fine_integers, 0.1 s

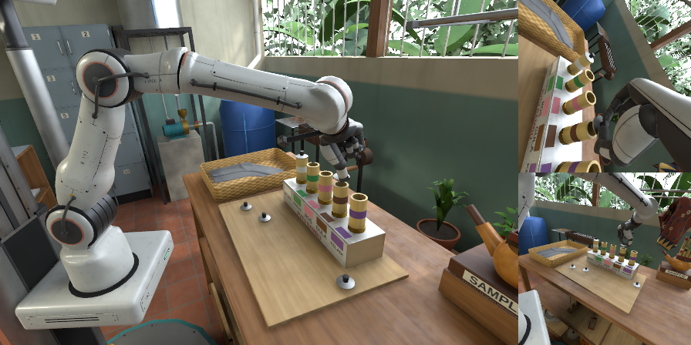R 727 133 223, 34 5 -94, 17 98 12, 1, tips 24 51 155, 25 84 157, 9 64 90, -15 60 81, -31 59 73. Base. Camera 518 -566 568, -3 91 -42, 100 0 -7
72678,13292,22332,2666,27876,1247,134,2442,5093,15458,2536,8355,15674,924,6360,9043,-1451,6021,8061,-3109,5895,7319,0,0,0

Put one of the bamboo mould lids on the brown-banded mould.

72695,13168,21484,2664,27877,1258,0,2461,5391,15373,2577,8072,15546,924,6311,9308,-1452,5930,8311,-3023,5799,7521,2,3,1
